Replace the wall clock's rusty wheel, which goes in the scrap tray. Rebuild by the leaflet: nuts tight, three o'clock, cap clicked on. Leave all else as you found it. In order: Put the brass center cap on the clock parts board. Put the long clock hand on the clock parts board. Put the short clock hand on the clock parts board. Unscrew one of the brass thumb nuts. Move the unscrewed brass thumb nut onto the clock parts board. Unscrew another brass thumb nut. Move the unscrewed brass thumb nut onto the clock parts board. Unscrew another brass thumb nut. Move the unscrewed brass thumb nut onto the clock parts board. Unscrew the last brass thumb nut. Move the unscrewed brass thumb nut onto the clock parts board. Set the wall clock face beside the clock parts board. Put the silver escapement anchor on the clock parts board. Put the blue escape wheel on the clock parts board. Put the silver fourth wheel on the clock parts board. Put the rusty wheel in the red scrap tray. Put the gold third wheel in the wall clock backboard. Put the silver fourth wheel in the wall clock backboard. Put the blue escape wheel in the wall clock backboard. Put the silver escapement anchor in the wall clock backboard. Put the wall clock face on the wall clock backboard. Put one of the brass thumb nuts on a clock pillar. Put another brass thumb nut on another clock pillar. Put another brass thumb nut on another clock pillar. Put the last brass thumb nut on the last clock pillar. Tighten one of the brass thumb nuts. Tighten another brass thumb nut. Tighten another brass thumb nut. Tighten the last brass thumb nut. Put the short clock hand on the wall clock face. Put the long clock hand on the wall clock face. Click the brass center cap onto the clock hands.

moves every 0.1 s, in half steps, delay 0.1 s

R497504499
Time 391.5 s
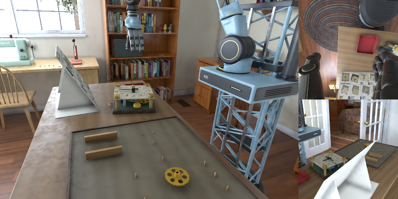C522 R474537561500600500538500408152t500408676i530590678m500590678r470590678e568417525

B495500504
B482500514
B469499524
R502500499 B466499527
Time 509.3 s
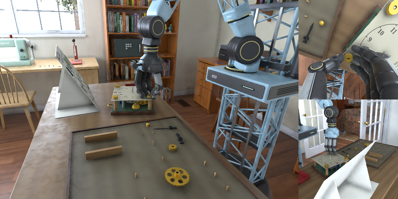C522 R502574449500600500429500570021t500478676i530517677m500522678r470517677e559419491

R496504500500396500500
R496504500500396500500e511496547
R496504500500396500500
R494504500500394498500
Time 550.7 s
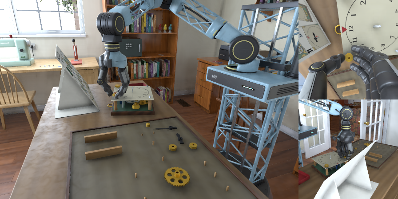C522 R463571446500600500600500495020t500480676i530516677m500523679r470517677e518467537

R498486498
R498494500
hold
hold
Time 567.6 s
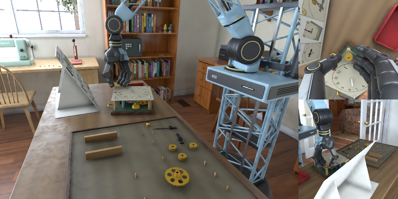C522 R459573485499600499581501558030t500471676i530525678m500525678r470525678e542429491

R498506500500536500500t500504500i500495500m500494500r500494500e522484495
Ri500499500m500498499r500499500
R498504498502504500500t500501499i500498499m500496498r500499499
Rt500505498i500498499m500495498r500499499
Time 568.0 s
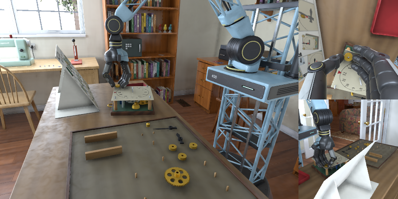C522 R460573485499600499592501538022t500476676i530520678m500522679r470520678e542429489

Rt500507498i500497499r500497499
Rt500506498
R498504500500496500500t500506498m500494498
R498504500500490500500i500498499m500493498r500498499
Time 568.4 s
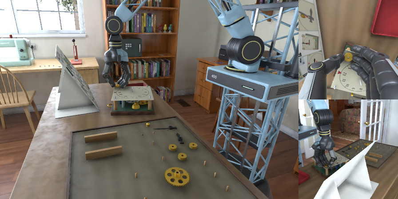C522 R460573485499600500592500539020t500478675i530518677m500522678r470518677e542429488

R498504500500474500500
R498504498500456500500i500499500
R498504498500432498500
R498504500500412498500e519486545
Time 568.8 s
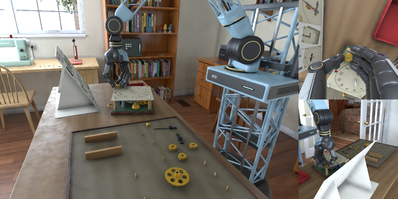C522 R460573485499600500581501558020t500478675i530517677m500522678r470517677e542429490

R498504500500402500500
R498504500498398500500
R498504500500396500500
R498504500500394500500e521490553
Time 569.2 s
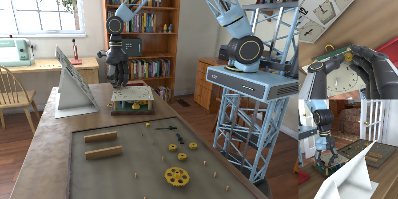C522 R460573485500600500516500599020t500478675i530517677m500522678r470517677e541430499

R498502500500394500500
R496504500498394500500
R496504500500394500500
R496504500500394500500e519496553
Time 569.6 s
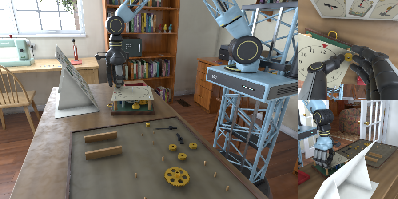C522 R460573485499600500453500588020t500478675i530516677m500522678r470517677e541431506

R496504500500394498500
R496504500500396498500
R496504500500396500500e519498553
R496504500500394500500
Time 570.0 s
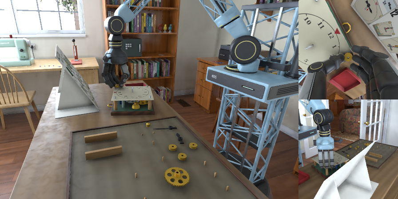C522 R460573485500600501406500534020t500478675i530516677m500521678r470517677e540434515

R496504500498394500500
R496506500500394500500e519506557
R496506500500396500500
R496506500500398500500
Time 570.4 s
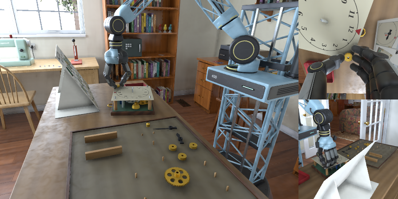C522 R460573485499600500408500461020t500478675i530516677m500521678r470517677e539438526

R496504498500398498500
R496506498500398500500e515514557
R496506500500400500500
R496506500500400500500
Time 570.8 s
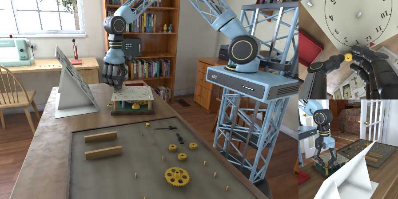C522 R460573485499600500456500410020t500478675i530516677m500521678r470517677e538443535

R496506498500398498500e515520557
R496506498500400498500
R496506498500402500500e515524557
R496504496500402500500
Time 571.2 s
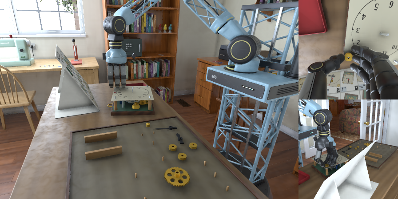C522 R460573485500600500524500403020t500479675i530516677m500522678r470517677e537450545

R496506498500402500500
R496506498500402498500e513526549
R498504498500408500500t500503499m500496499
R498506498500422500500t500501500m500499500
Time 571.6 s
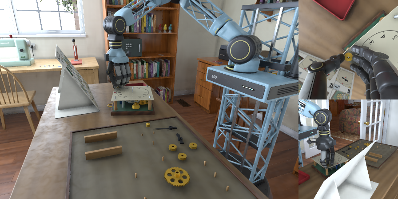C522 R460573485500600500585500447020t500479675i530516677m500522678r470517677e535460555

R498506498500444500500t500499500i500501500m500501500r500501500e516512533
R498506498500470498500
Rt500499500i500502500m500501500r500502500
Rt500498500i500502500m500501500r500502500
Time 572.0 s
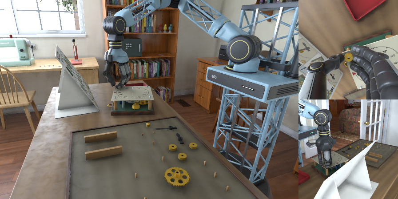C522 R460573485500600500596500471023t500477675i530517677m500524679r470518677e534464559

Rt500495500i500505500m500504500r500505500
Rt500491501i500510501m500506500r500509501
Rm500504499r500509501
Rt500495500m500503499
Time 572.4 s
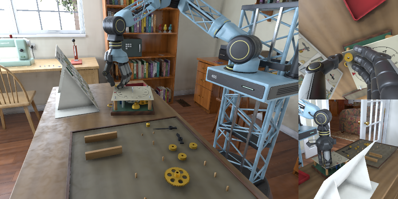C522 R460574485500600500596500471032t500472675i530524677m500528679r470524677e534464558

Rt500498500i500503500m500501500
R498502498500508500500i500502500r500502501
R498498498500526500500
R496496498500548500500
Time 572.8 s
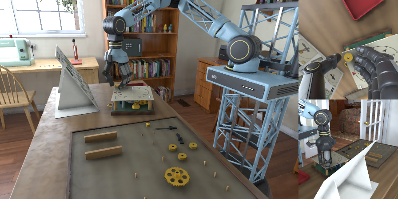C522 R460573485500600500594500467037t500469676i530528678m500529678r470528678e534463558

R496498500500572500500e531450484
R498500500500588500500
R498500500500596500500e534442474
R498500498500598500500
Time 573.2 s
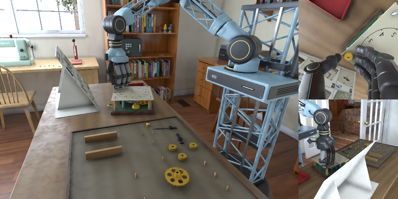C522 R460573485500600500566500424037t500469676i530529678m500529678r470529678e535457553

R498502500500598500500
R496502500500598500500e532444464
R498502498500600500500
R498504500500602500500e532450464
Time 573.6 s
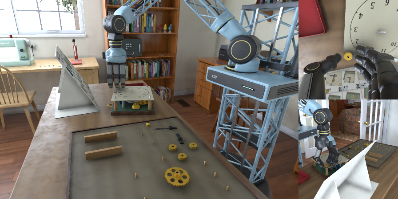C522 R460572485500600500502500400037t500469676i530529678m500529678r470529678e537449544

R498502500500602500500
R498502500500602500500
R496502500500604500500
R498502498500604500500e530456458
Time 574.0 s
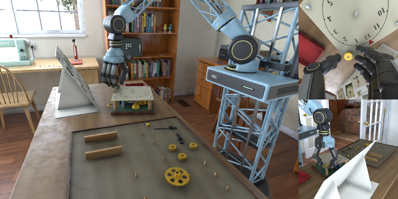C522 R460572485500600500436500423037t500469676i530529678m500529678r470529678e538442535

R498502498500604500500
R498504500500604500500
R496502498500604500500
R496502498500602500500e530464462
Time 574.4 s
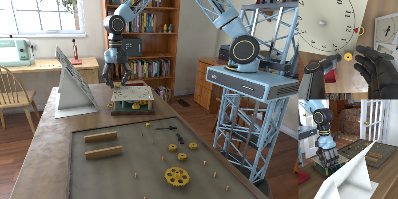C522 R460573485500600500401500486037t500469676i530529678m500529678r470529678e540437524

R498502500500602500500
R498504500500604500500
R498502498500604502500
R498502498500604500500e530470462
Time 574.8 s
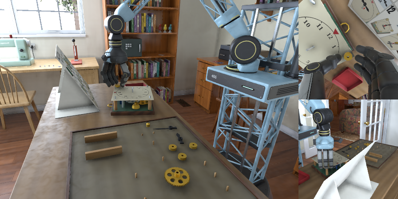C522 R460572485500600500417500556037t500469676i530529678m500529678r470529678e541433515

R498502500500602500500
R496502500500602500500
R496504498502602500500e526474463
R498502498500604500500
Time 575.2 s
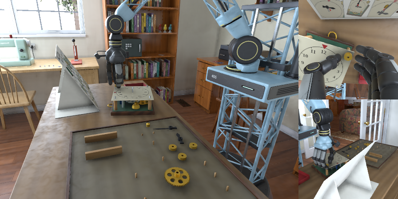C522 R460572485500600500475500597037t500469676i530529678m500529678r470529678e542431506

R498504500500604500500
R498504500500604500500
R496506498502604500500e524482465
R496506500500600500500t500502500i500498500m500497500r500497500
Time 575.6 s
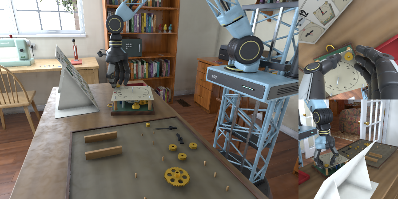C522 R460572485499600499546501589037t500469676i530529678m500529678r470529678e542429498

R498508500500590500500t500506500i500494500m500493500r500493500
R498508500500576498500t500509500i500491500m500490500r500494500
R498508498502554498500t500509500i500496500m500494500r500494500
R498506500502534500500t500504500i500495500m500494500r500494500
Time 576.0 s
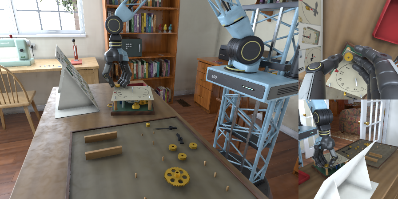C522 R460573485500600499588500547025t500474676i530523678m500523679r470523678e542430491

Ri500499500m500498499r500499500
R498504498500504500500t500502499m500496499r500499499
Rt500505498i500498499m500495498r500499499
Rt500507498i500497499m500494498r500497499
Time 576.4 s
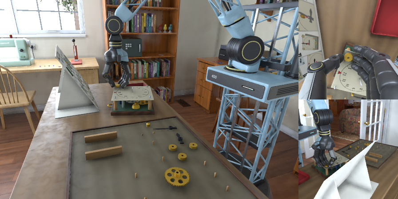C522 R460573485500600500592500538022t500477676i530521678m500523679r470520678e542430488

Rt500506498r500498499
Rt500507498m500493498r500498499
R498504500500498500500i500498500
R498504500500492500500r500499500
R498504500500480500500
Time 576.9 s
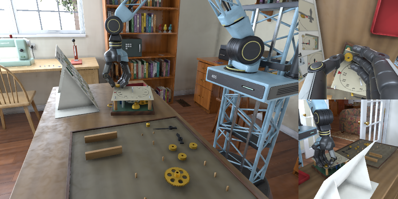C522 R459573485499600500592501539021t500478675i530518677m500523679r470518677e542430488

R498502500500462500500m500492498
R498504500500442500500e520484535
R498504500500420500500
R498504500500406500500
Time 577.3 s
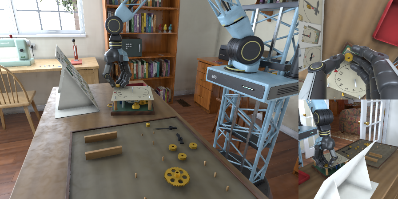C522 R459573485499600500580501560021t500478675i530517677m500523679r470517677e542430491

R498504498500398498500
R498504498500396498500e521490551
R498504500500394500500
R498502500498394500500
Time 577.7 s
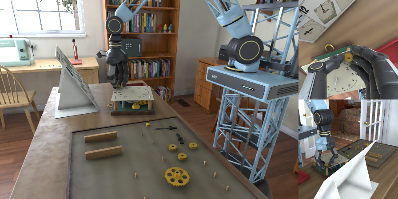C522 R460574485500600500514500599021t500478675i530517677m500522679r470517677e541431502

R498504500500394500500
R496504502500396500500e519492553
R498504502500396500500
R496504502498394500500
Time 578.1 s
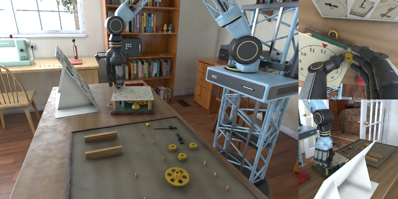C522 R460573485499600501452499587020t500478675i530517677m500522679r470517677e541432508

R496504500500394500500t500507498r500499500
R496504500500394500500e519500555
R496504502500396500500
R496504502500396498500
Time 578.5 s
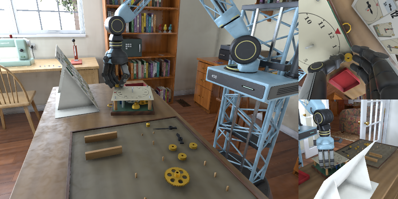C522 R460573485499600500405499532020t500478676i530517677m500522679r470517677e540434517

R496504500500394500500e517506557
R496506500500394500500
R496504502500396500500
R494506500500398500500e517512557
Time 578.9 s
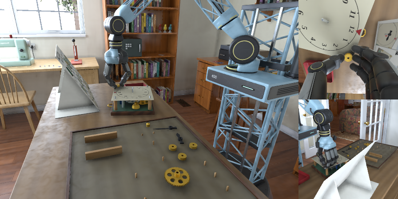C522 R460573485499600500409500460020t500478676i530517677m500521679r470516677e539438528

R494504500500400500500
R494504500500400500500
R496506498500398498500i500499500e515516557
R496506498500398498500m500492498
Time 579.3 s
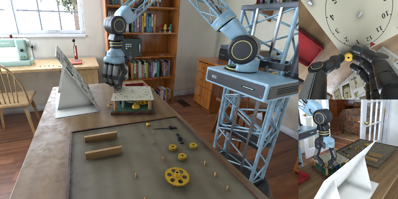C522 R460573485499600500457500410020t500478676i530517677m500522679r470516677e538444537

R496506498500400500500e515524559
R496504496500400500500
R496504498500402500500
R496506498500402498500e513524551
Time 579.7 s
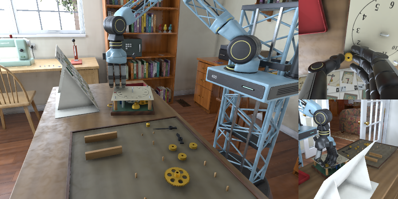C522 R460573485500600500535501406020t500478676i530516677m500522679r470516677e536453549

R498506496500402500500
R498506498500404500500t500505498m500493498
R498504498500416500500t500502499m500497499e516522543
R498506498500434498500t500499500m500501500
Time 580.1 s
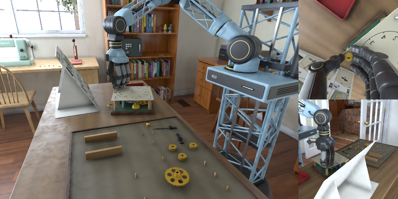C522 R460573485499600500586501448020t500478676i530516677m500522679r470516677e534461557

R496506498500460498500i500501500r500501500
R498506498500484500500t500499500i500502500m500501500r500502500
R498504496t500499500m500501500
Rt500497500i500504500m500503500r500504500
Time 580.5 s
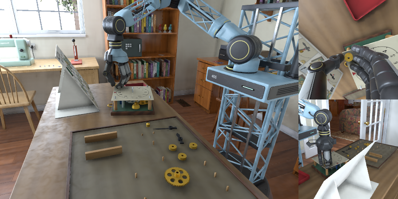C522 R460573485500600500596500471023t500477676i530517677m500524679r470517677e534464558

Rt500493500i500508501m500507500r500507501
Rt500490500i500510501m500508499r500510501
Rt500494500m500508499
Ri500505500m500503499
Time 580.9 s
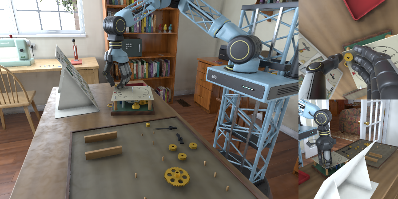C522 R460573485500600500595500470033t500471676i530523678m500528679r470523677e534464558

R498502500500502500500m500499500r500503500
R498500500500518500500m500497500
R498498500500538500500i500501500
R496498498500562500500e529456490
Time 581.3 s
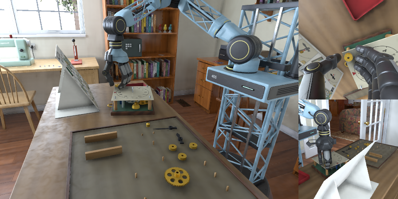C522 R460573485500600500593501463038t500469676i530528678m500530678r470529678e534462557

R496498500500582500500
R496500500500594500500
R498500500500598500500e532442470
R498502498500598500500
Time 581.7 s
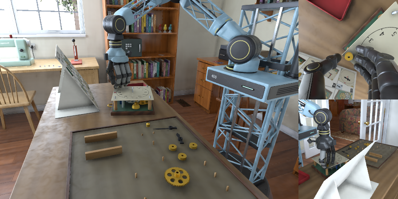C522 R459572485499600500564501423037t500469676i530529678m500529678r470529678e536456552

R498504500500600500500
R498502498500600500500e532446464
R498502498498600500500
R498502502498600500500
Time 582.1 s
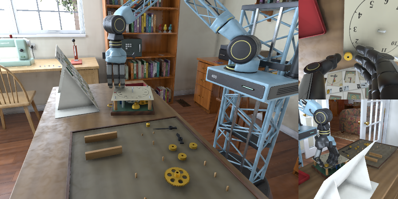C522 R460572485499600501500501400037t500469676i530529678m500529678r470529678e537448543

R498504500500602500500
R496502498500604500500e530452458
R496502498500604500500
R498502502500604500500
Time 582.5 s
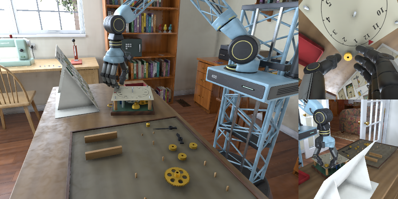C522 R460573485499600500428500431037t500469676i530529678m500529678r470529678e539440531

R498502498500602500500e531458456
R498502498500602500500
R498504502500604500500
R496504498500604500500e530464458
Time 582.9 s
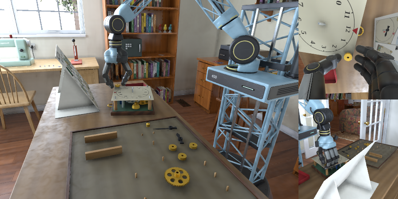C522 R460572485500600500401500487037t500469676i530529678m500529678r470529678e540437524

R498504496500602500500
R496502500500602500500
R498502500500604500500e528468462
R498502498500604500500
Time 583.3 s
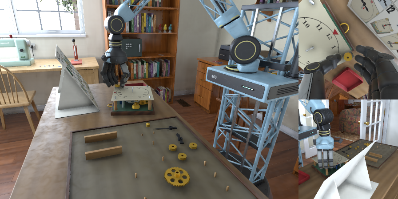C522 R460573485500600500417500556037t500469676i530529678m500529678r470529678e541433514

R498504500500604500500
R496504498500602500500
R498506498500602500500e526476465
R498506500502598500500t500503500i500497500m500496500r500497500
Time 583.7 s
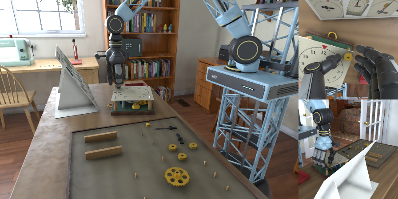C522 R460573485500600499485501599037t500469676i530529678m500529678r470529678e541431503

R498508500502590500500t500507500i500494500m500493500r500494500
R496508496500572500500t500510500i500490500m500490500r500491500
R496508500500550500500t500505500i500496500m500495500r500496500
R498504502500528500500t500505500i500496500m500499500r500496500e524484499
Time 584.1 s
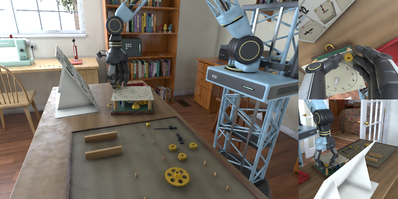C522 R460574485500600500537500593026t500474676i530524678m500524678r470524678e541430498

R498504498t500501500i500501500m500499500r500501500
R498504498500502500500t500504499i500499500m500498499r500499500
Rt500506498i500498499m500495498r500498499
Rt500507497i500497499m500494498r500497499
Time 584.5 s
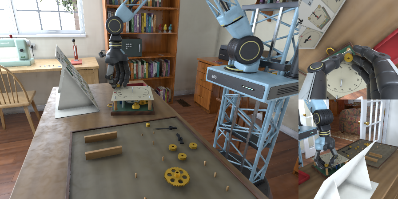C522 R459574485500600500549501587022t500477676i530521678m500523678r470522678e541430497

Ri500497499
R498504500500494500500t500506498i500497500r500498500
R498504500500486500500
R498504500500468500500i500499500
R498504500500448500500m500494499r500499500
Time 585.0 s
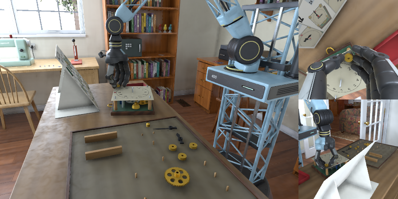C522 R459574485499600500545500589021t500478675i530517677m500522678r470519677e541430497

R498504500500424500500
R498504500500406500500e521490547
R498504500500398500500t500506498
R498504502500396500500i500499500m500493498
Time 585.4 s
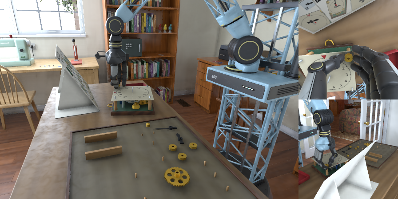C522 R460574485500600500498500600021t500478675i530517677m500522678r470518677e541431502

R498504500500394500500t500507498e519492553
R498504500500394500500
R496504502500396498500
R496504500500396498500e519500553
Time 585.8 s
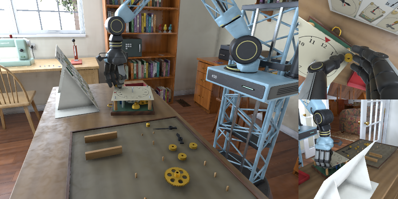C522 R460574485499600500432499573020t500478675i530516677m500522678r470518677e540433512

R496504500500396500500
R496504502498394500500
R496504500500394500500e517504557
R494504500500396500500
